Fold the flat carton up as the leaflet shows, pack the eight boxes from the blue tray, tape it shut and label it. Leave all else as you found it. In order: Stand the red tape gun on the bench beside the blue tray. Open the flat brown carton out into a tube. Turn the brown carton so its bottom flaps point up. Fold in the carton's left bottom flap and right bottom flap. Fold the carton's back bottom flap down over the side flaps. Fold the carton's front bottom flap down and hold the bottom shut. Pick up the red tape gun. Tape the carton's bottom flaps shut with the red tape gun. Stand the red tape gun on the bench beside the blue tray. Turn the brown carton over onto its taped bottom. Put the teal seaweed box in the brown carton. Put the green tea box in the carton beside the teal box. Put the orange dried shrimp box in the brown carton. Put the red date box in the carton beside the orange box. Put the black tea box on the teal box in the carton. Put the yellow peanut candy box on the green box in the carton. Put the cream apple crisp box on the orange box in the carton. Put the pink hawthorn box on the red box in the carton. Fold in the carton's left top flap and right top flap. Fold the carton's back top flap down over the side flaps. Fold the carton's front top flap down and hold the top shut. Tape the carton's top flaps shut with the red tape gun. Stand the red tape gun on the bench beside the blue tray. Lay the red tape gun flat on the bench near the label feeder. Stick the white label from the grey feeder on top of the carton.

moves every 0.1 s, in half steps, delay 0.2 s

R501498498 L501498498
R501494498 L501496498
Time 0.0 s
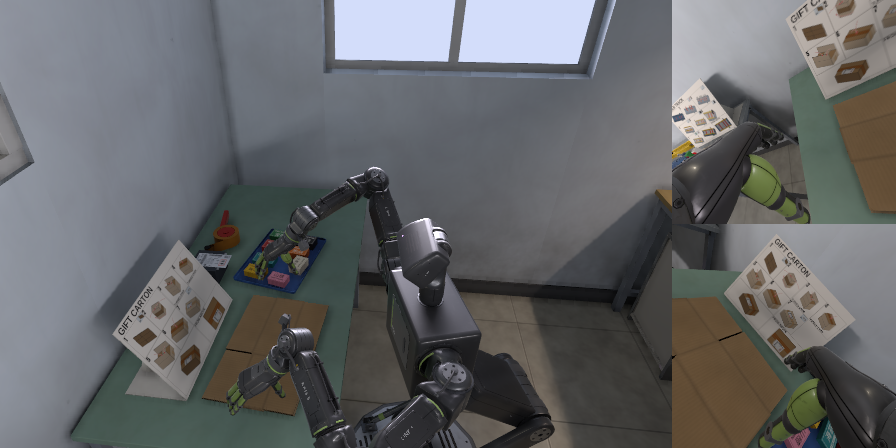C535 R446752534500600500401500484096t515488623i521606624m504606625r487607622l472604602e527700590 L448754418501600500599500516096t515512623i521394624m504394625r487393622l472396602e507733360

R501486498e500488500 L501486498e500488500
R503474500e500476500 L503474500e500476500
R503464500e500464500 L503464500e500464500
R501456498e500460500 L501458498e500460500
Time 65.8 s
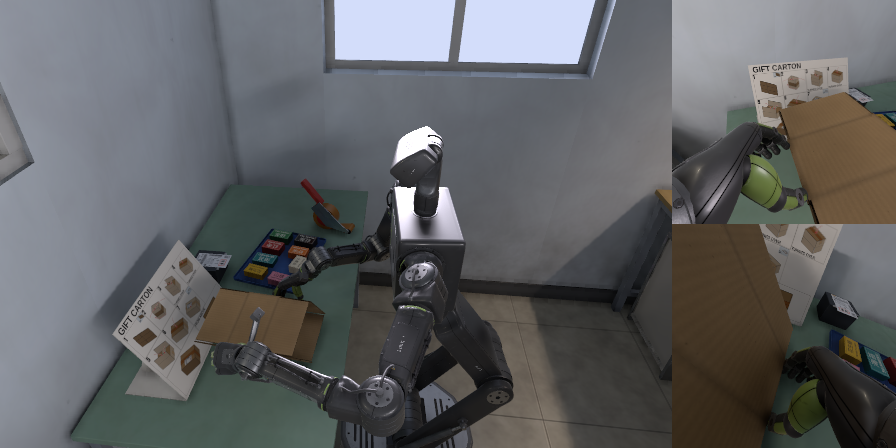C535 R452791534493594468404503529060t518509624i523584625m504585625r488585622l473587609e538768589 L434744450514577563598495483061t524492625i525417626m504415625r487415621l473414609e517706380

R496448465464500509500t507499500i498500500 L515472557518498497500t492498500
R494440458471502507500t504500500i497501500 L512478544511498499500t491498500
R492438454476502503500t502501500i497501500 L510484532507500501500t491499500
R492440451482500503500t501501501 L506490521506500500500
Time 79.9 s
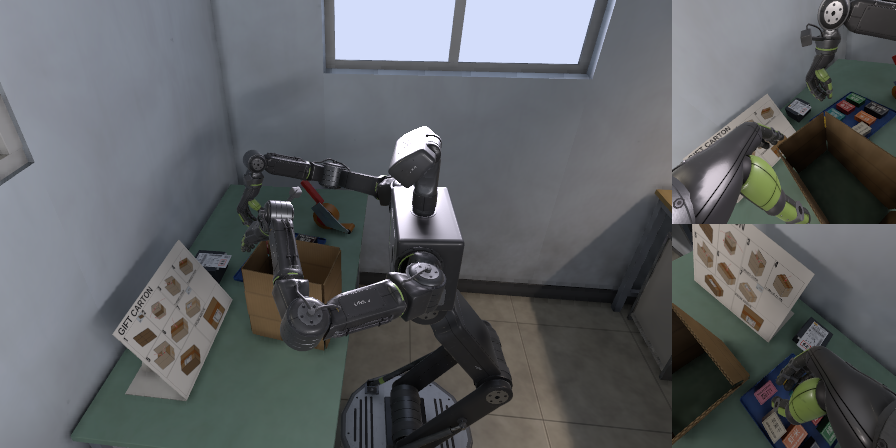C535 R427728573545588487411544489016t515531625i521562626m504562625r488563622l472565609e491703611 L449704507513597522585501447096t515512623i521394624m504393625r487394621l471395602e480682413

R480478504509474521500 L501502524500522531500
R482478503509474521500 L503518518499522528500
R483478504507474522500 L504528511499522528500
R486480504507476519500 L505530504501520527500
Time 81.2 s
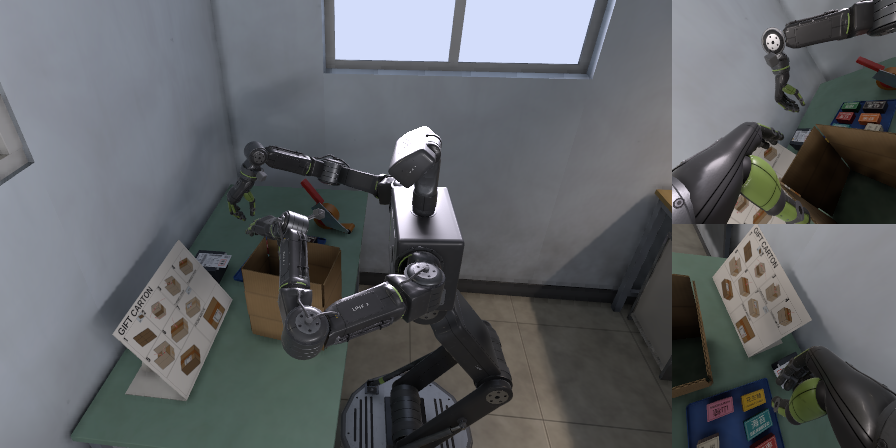C535 R418722576521597509411523461016t515531625i521562626m504562625r488563622l472565609e491700612 L448708514482596523560529425096t515512623i521394624m504393625r487394621l471395602e481688412

B483473542
B479465553
B476459562
B475455569
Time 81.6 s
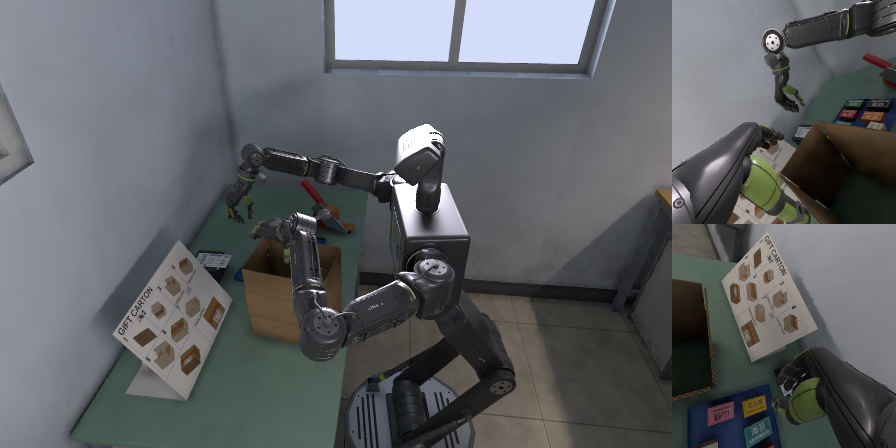C535 R418721569520597512415523452016t515531625i521562626m504562625r488563622l472565609e486700614 L454708511480596521567529432096t515512623i521394624m504393625r487394621l471395602e500688414

B473453573
B472451575
B473452574
B474454570
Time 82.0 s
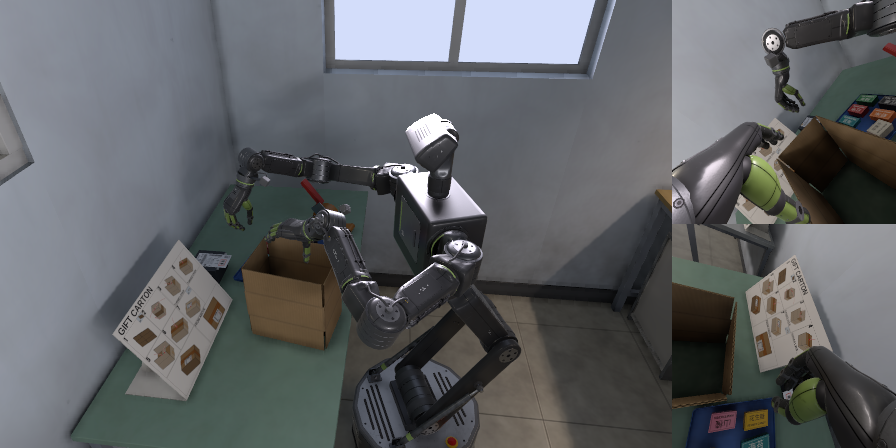C535 R419722558517597515427523435016t515531625i521562626m504562625r488563622l472565609e476700615 L467708509476596516580529448096t515512623i521394624m504393625r487394621l471395602e534689423

B476458565
B478463557
B482470547
B486477536
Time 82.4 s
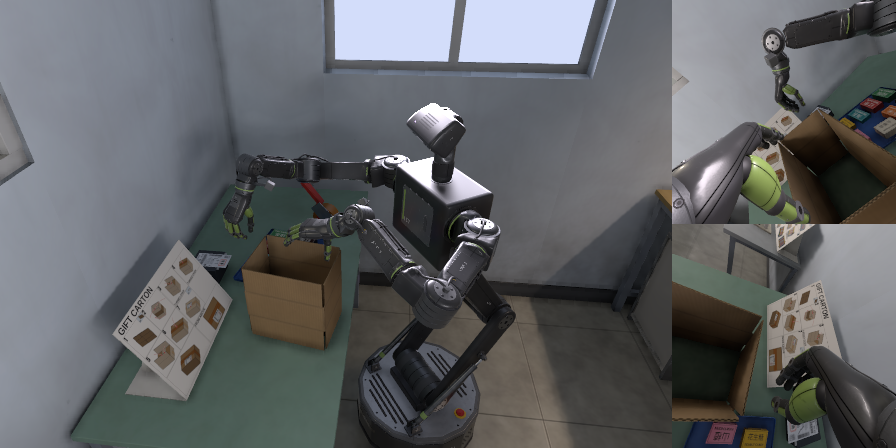C535 R423722548513597518442523421016t515531625i521562626m504562625r488563622l472565609e467700614 L479708510473596510589529465096t515512623i521394624m504393625r487394621l471395602e561689438

B491485524
B496494510
hold
hold
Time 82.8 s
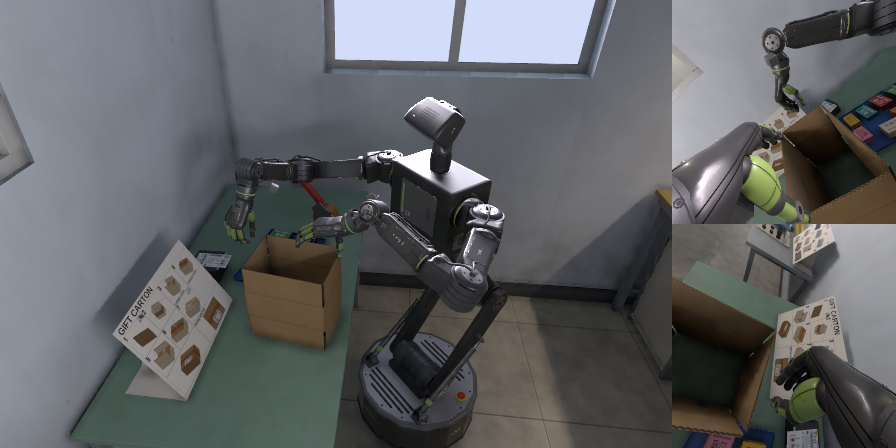C535 R425722543511597520450523416016t515531625i521562626m504562625r488563622l472565609e464700613 L485708510472596508592529474096t515512623i521394624m504393625r487394621l471395602e572689445

hold
hold
hold
hold
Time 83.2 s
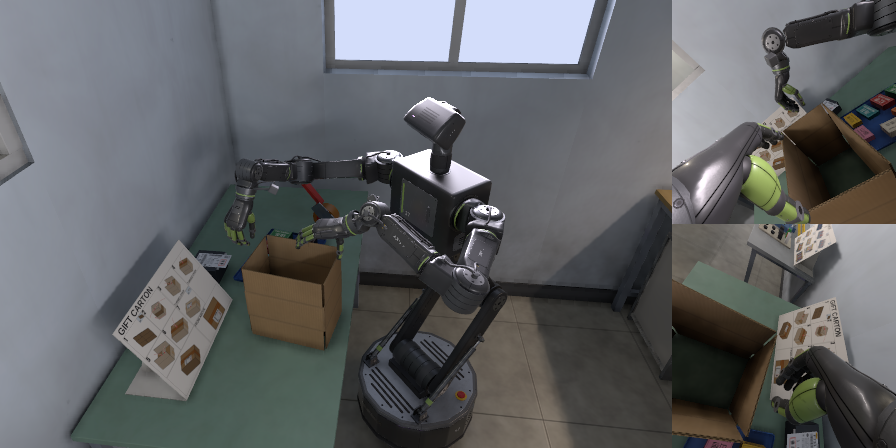C535 R425722542511597520450523416016t515531625i521562626m504562625r488563622l472565609e464700614 L485708509472596508592529474096t515512623i521394624m504393625r487394621l471395602e571688445

hold
hold
hold
hold
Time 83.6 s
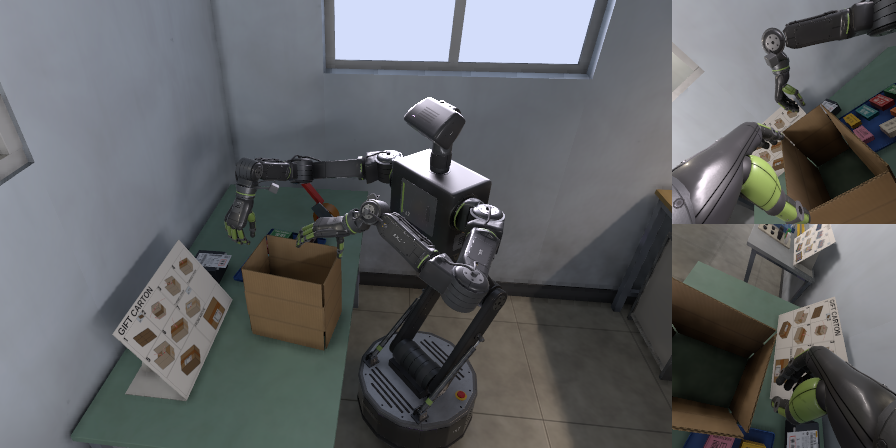C535 R425722543511597520450523416016t515531625i521562626m504562625r488563622l472565609e464700614 L485708510472596508592529474096t515512623i521394624m504393625r487394621l471395602e571688445

hold
hold
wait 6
R502498510500502500500 L502522504
R501498517 L501546508500502500500
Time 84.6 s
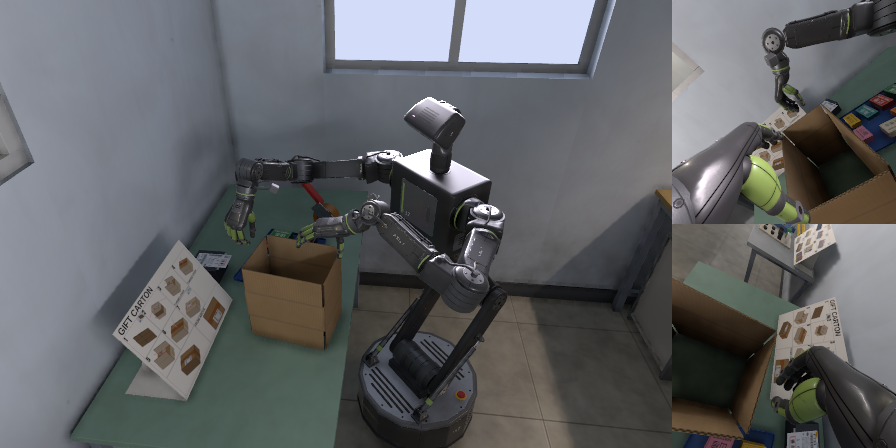C535 R425722543511597520450523416016t515531625i521562626m504562625r488563622l472565609e464700614 L485708510472596508592529474096t515512623i521394624m504393625r487394621l471395602e571688445

R500498518500502500500 L500558513500504500500
R500498516500502500500 L498552512
R501498511 L500532506
L503510503
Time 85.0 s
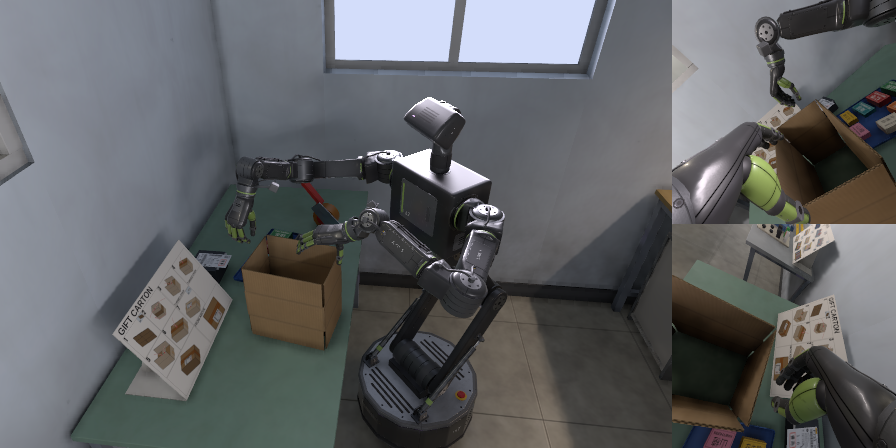C535 R425722546512597519449523417016t515531625i521562626m504562625r488563622l472565609e464700617 L485718512472596508592529473096t515512623i521394624m504393625r487394621l471395602e570695445

hold
hold
hold
hold
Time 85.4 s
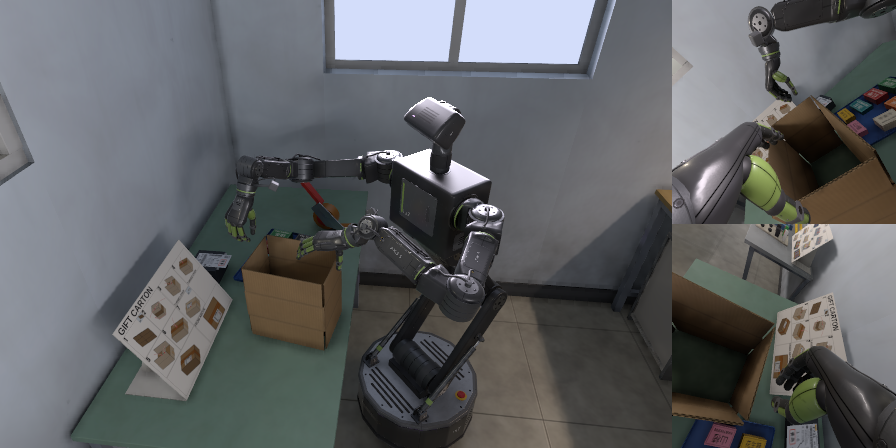C535 R425722547512597519449523417016t515531625i521562626m504562625r488563622l472565609e464701617 L484721512472596508592529473096t515512623i521394624m504393625r487394621l471395602e570696445

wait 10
R510522498499502502500 L496518502500502503500
R518546494 L489536504
R524546494498500499500 L481536507
R531530492 L473526511
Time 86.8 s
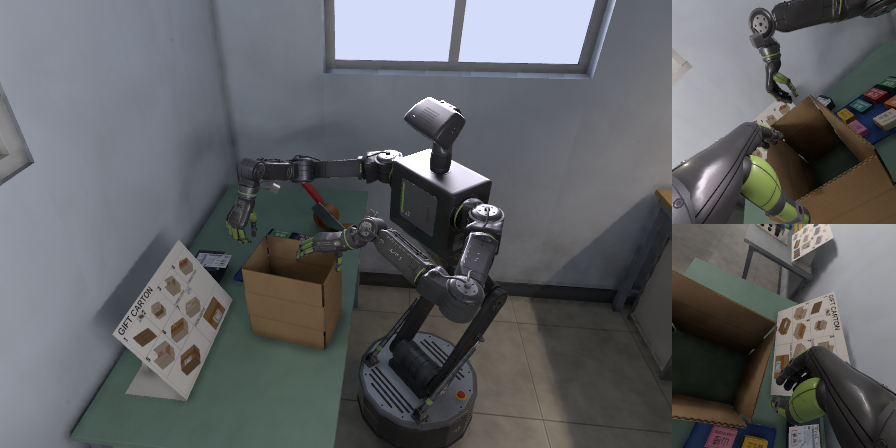C535 R426727546511598519448522418016t515531625i521562626m504562625r488563622l472565609e465704619 L483725513471595509591530472096t515512623i521394624m504393625r487394621l471395602e570699446

R537518490 L467518511498500499500
R543512489 L464512511
R543516489 L464514511
R540520490 L465522510501500498500t499498501e468502520
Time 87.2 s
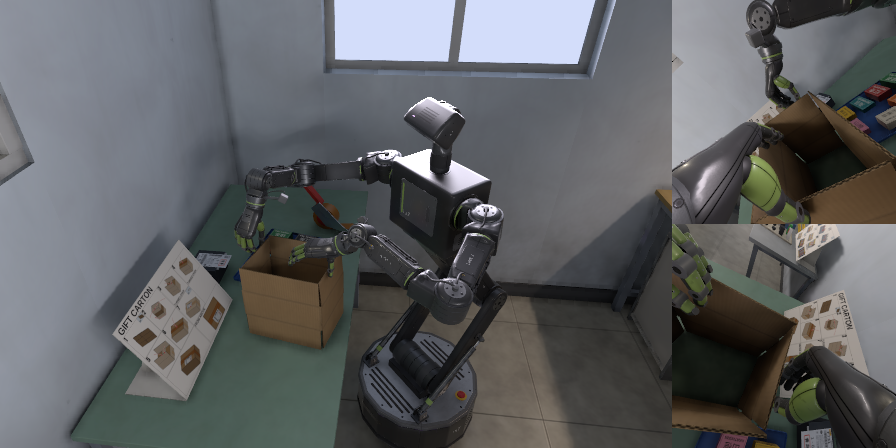C535 R433732544512598518448522417016t515532625i521562626m504562625r488563622l472565609e465707621 L476729515472596508591529471096t516514622i521394624m504393625r487394621l471395602e564701449

R537526490 L465526510t499497501e470506519
R533532492 L465526510498500499500t499494502
R529534493 L467530508498500499500t499491503
R526538494 L468534507500500497500t499490503
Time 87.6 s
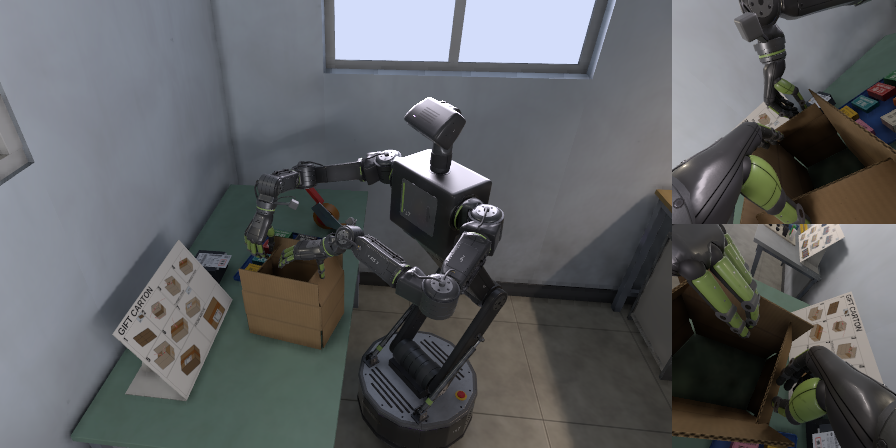C535 R440737542511598518448521417016t515531625i521562625m504562625r488563622l472565609e466710622 L468734518475596508592527471096t516518621i521394624m504393625r487394621l471395602e557702453

R521536494i500501500 L471538507498500493500t499489503
R517536496 L475540505496500489500t501488504
R514532499i501503500 L478540505494498482500t501488504
R511530499i501504501 L482542506494498476500t502488503
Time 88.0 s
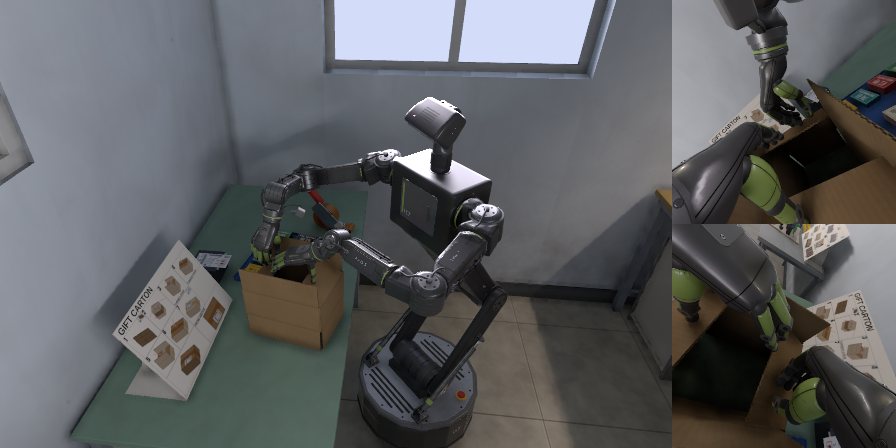C535 R444743540511598518448521417014t515531625i520559624m504562625r488563622l472565609e467713623 L462742519481598506594520471096t514516621i521394624m504393625r487394621l471395602e551704458

R508530499i501505501 L488542505493500478500t502488503
R508530499 L493542502494500482500
R507522501i501506502 L497528500498500490500t502492502
Ri501504502 Lt502496501
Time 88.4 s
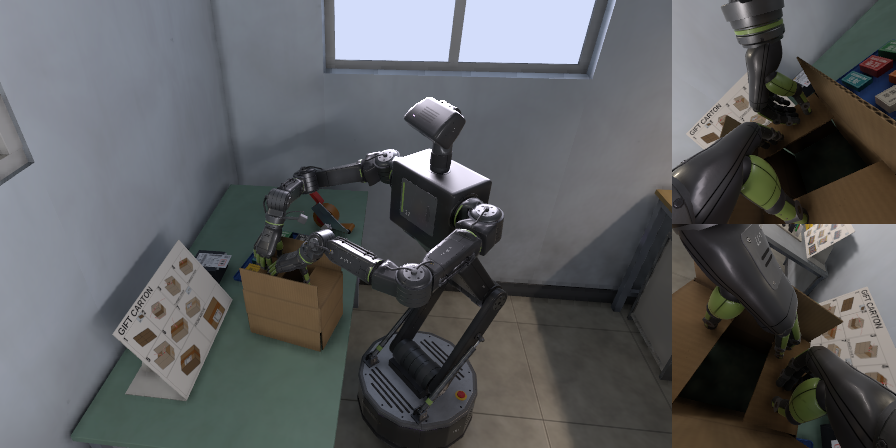C535 R445749540512598518448521417015t515531625i521561625m504561624r488563622l472565609e468716623 L459750520498600501596502470096t514509623i521394624m504393625r487394621l471395602e544703466

Ri500503501 Lt502498500
Ri500502501m500502501 Lt501500499
hold
Lt501500500
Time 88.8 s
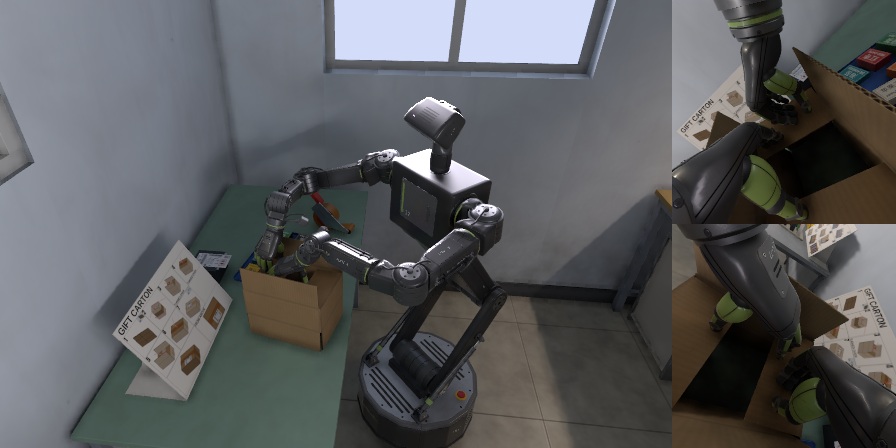C535 R445750540511598518448521417016t515531625i521564626m504561625r488563622l472565609e468716624 L459752520500600500595500470096t515508623i521394624m504393625r487394621l471395602e543704466

Ri500501500m499502501
Rm499503501 Lt502500500
hold
Ri499500500m500503502 Lt502499500
Lt502499501
Ri500499500
Rm500504502
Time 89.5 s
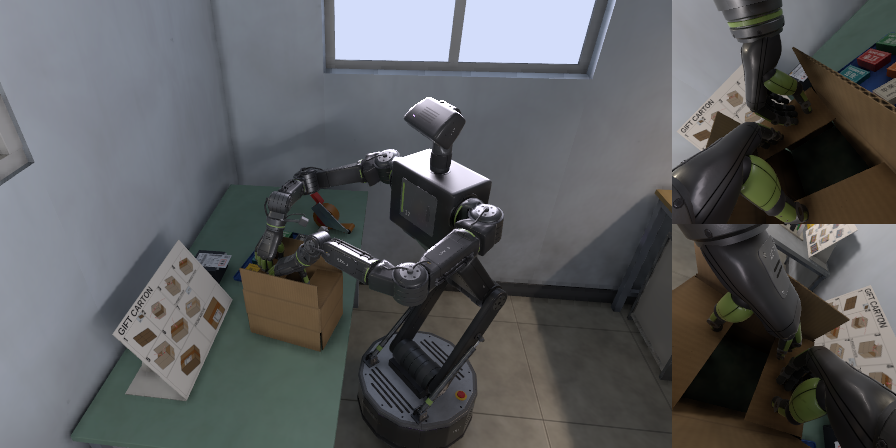C535 R445750540511598518448521417016t515531625i521564626m504561625r488563622l472565609e468716624 L459752520500600500595500470096t515508623i521394624m504393625r487394621l471395602e543704466

Ri500499500 Lt502500500
R503498500i500499500
R506462502501498498500r499501500 L501500498500502500500
R510418506504496498500e488460490 L500500497500504500500t502500500
R515392507m500500499r500499500 L501500498499504502500
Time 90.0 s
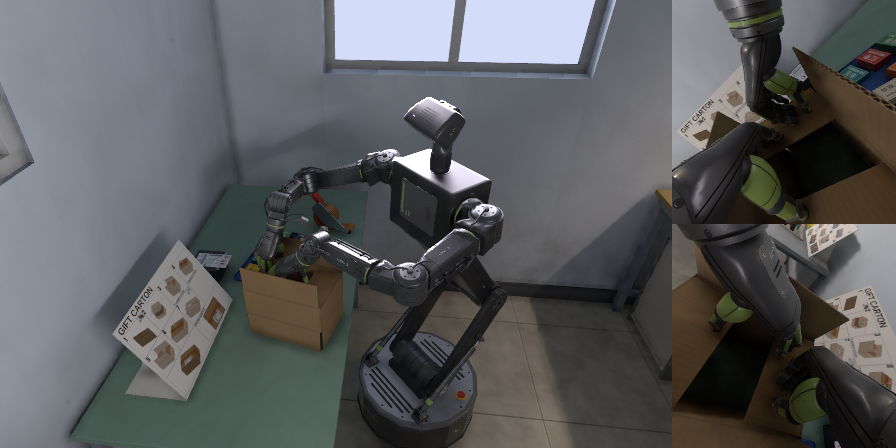C535 R446749540512598519448522417016t515531625i521563626m504563626r488563622l472565609e468715623 L459752520500600500595500470096t516508623i521394624m504394625r487394621l471395602e543704466

R519392508504496498500m500498499r501500500 L501500498500504503500
R530410517504494498500 L500500497502504501500
R542430531505494497500 L500502497500504500500t499499500m500499500
R563456546507492495500 L501502498t498499500
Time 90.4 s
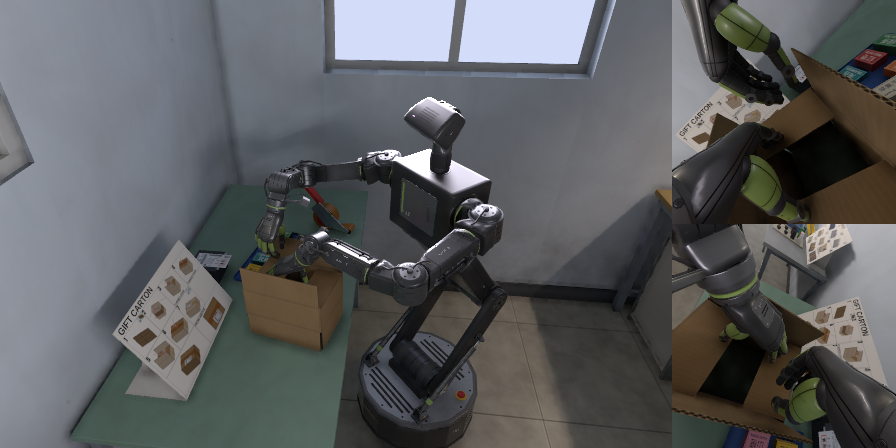C535 R449727542512597521451524416017t515532625i521562626m504564626r488563622l472565609e465705621 L459752520499600500594501467096t518509623i521394624m504395625r487394621l471395602e543704466

R578476556507492495500m500499500 Lt497498500m500498500
R578494556507492498500e508482546
R571504547505492497500e510478547 Lt496498500
R550522527504494495500e508496531
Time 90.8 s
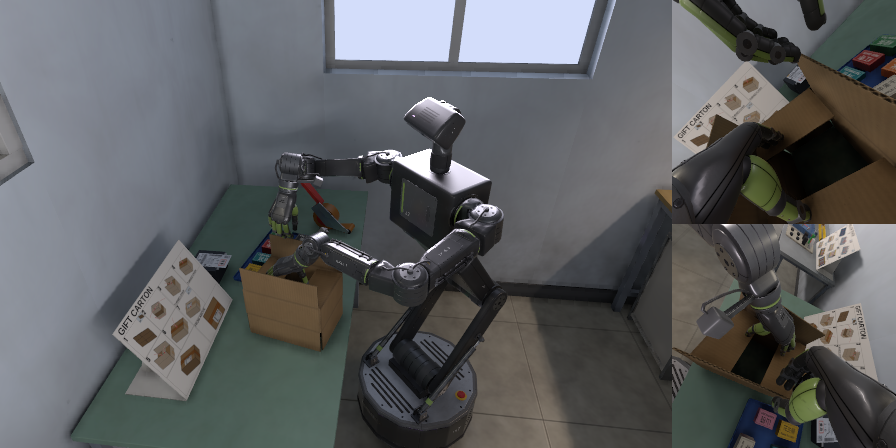C535 R463719552513596526456529415016t515532625i521562626m504563626r488563622l472565609e466702629 L458752519499600500594501466096t518509623i521394624m504395625r487394621l471395602e543704466

R529540506e505514515 Lm500498500
R510540488505500497500 Lt497498501
R499528473508500496500
R491516464508500496500
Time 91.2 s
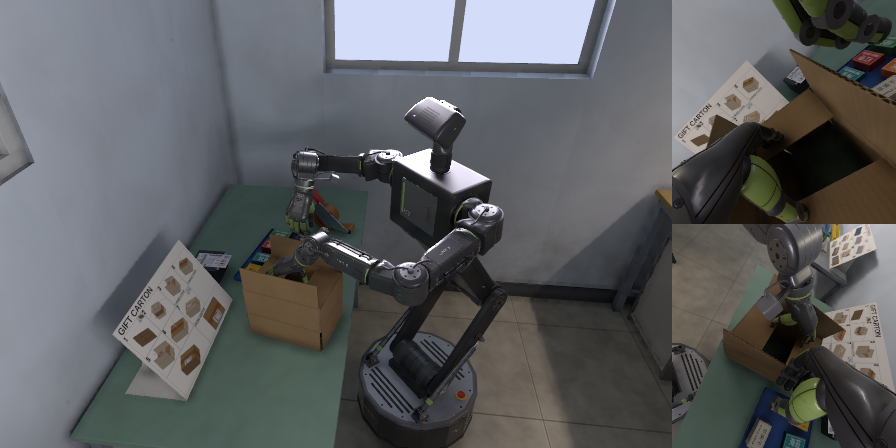C535 R472726557514595529460532414016t515532625i521562626m504562626r488563622l472565609e467703632 L458752519499600500594501466096t516509623i521394624m504394625r487394621l471395602e543704466

R490510460508500496500m500501500 Lt498499500
R490512463508500496500
R490516463m500505501
R490522465m500507502 Lt501500500
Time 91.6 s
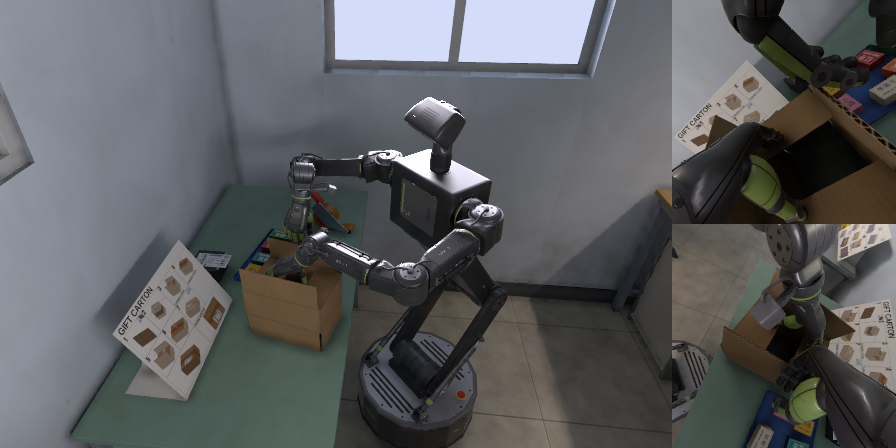C535 R470728550516593534461538416014t515532625i521562626m504558624r488563622l472565609e465703623 L458752519499600500594501466096t514508623i521394624m503393625r487394621l471395602e543704466

R492526467497500500500m500508502 Lm501500500
R494530474489500504500m500508502
R496532480482500509500m500508502 Lt501500500
R499532486474500512500 Lt501500500m501500500
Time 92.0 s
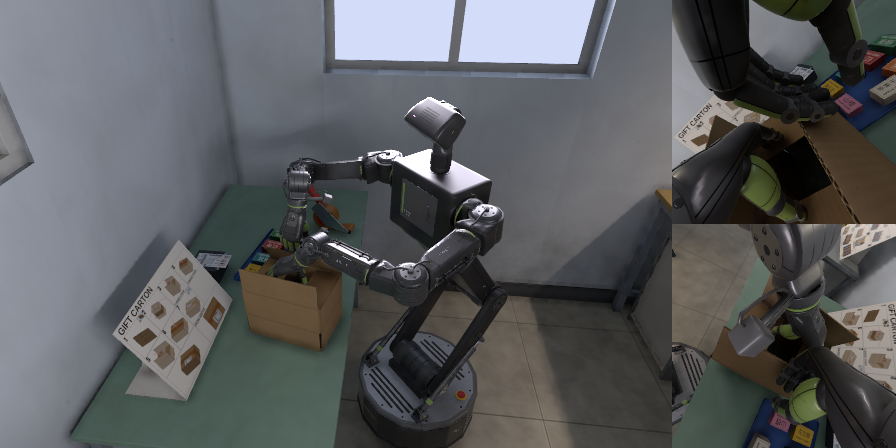C535 R467732542516593533460536416015t515531625i521562626m504560624r488563622l472565609e465706619 L458752519499600500594501466096t514508623i521394624m504393625r487394621l471395602e543704466

R499530492467500514500e517542548 Lt502500500
R501528496466500516500e520540557
R501528496467500514500 Lm501501500
R500532494473498511500 Lt502500500
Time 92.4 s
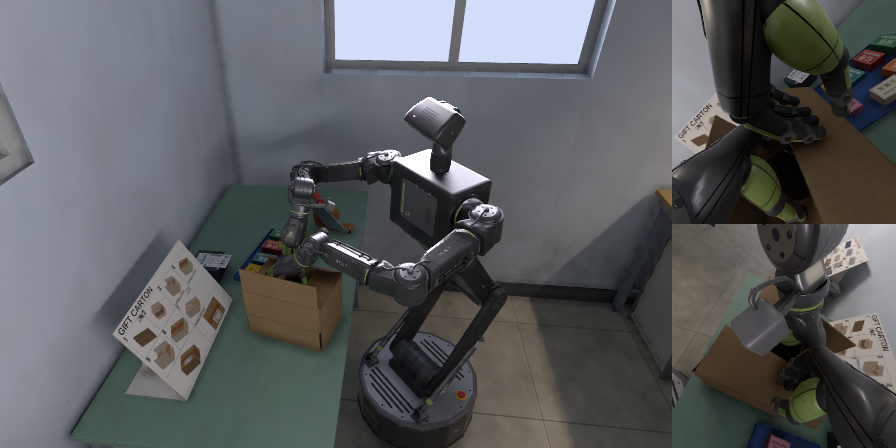C535 R466739539506599513458514410016t515531625i521562626m504562625r488563622l472565609e468713628 L458752519499600500594501466096t514508623i521394624m504393625r487394621l471395602e543704466

R499534492479498509500i500501500m500505502 L503496500t503500500
R499534492 L505468497e501478496
R501528493500500500500i500503501m500504502 L510434495e501458493
R501522496504500498500i500504501m500503502 L512412492500504500500t501501500
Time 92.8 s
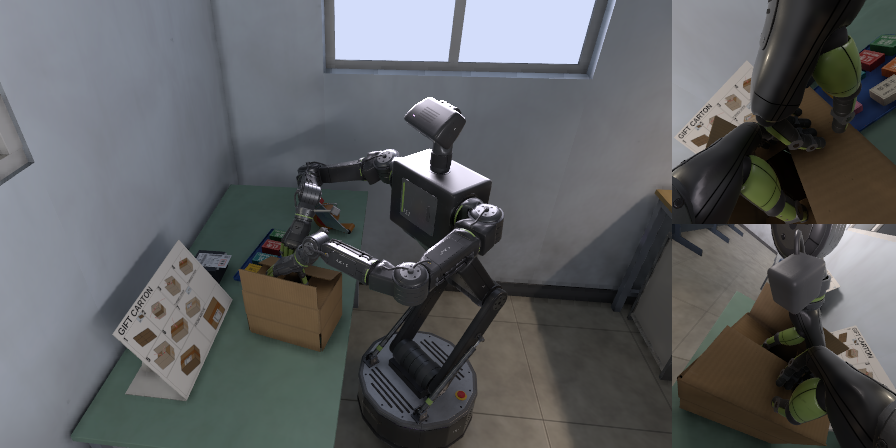C535 R465745537497600494458494409015t515531625i521560625m504564625r488563622l472565609e472718636 L458751519499600500594501466096t515508623i521394624m504393625r487394621l471395602e543702466

R501518498505500497500 L512404489500510500500t499503500
R501516498507500498500t500499500i500503501 L513410488500520500500t498503500m499500500
R501518498507500498500i500501500m500502501 L513424485500530500500
R503520500i500499500m500501501 L513448482500534497500t499501500
